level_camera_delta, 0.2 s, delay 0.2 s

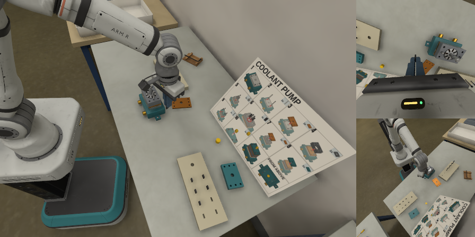R -8 535 432, 1 100 0, -71 1 71, 3. Base. Camera 693, 5 83 56, 100 -5 0

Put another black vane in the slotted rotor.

R451505594501533501497 B500500500
